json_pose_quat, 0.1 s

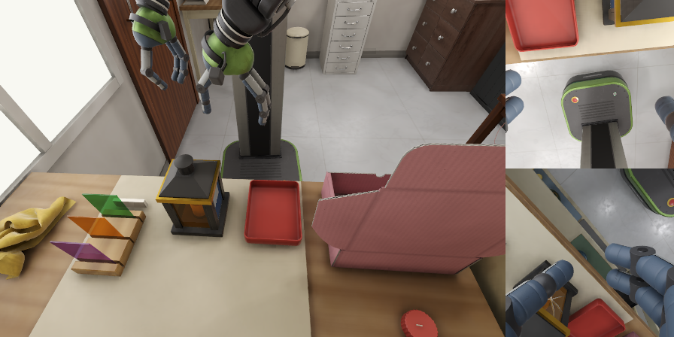R 459 -208 258, 0 0 -100, -79 62 0, 26, tips 0 -22 146, 12 21 146, -12 21 146. L 590 -43 253, 0 0 -100, -26 -97 0, 108, tips 0 63 145, 12 -62 147, -12 -62 147. Base. Camera 1018 12 547, -67 -4 -74, -1 100 -4
{"right": {"position": [0.459, -0.208, 0.258], "rotation": [0.001, 0.438, -0.899, 0.000], "gripper": 0.026, "thumb": [0.000, -0.022, 0.146], "index": [0.012, 0.021, 0.146], "middle": [-0.012, 0.021, 0.146]}, "left": {"position": [0.590, -0.043, 0.253], "rotation": [0.001, -0.991, 0.131, 0.001], "gripper": 0.108, "thumb": [0.000, 0.063, 0.145], "index": [0.012, -0.062, 0.147], "middle": [-0.012, -0.062, 0.147]}, "base": [0.000, 0.000, 0.000]}

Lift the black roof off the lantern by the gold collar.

{"right": {"position": [0.459, -0.206, 0.259]}, "left": {"position": [0.589, -0.041, 0.253], "index": [0.012, -0.062, 0.146], "middle": [-0.012, -0.062, 0.146]}, "base": [0.002, -0.007, 0.008]}
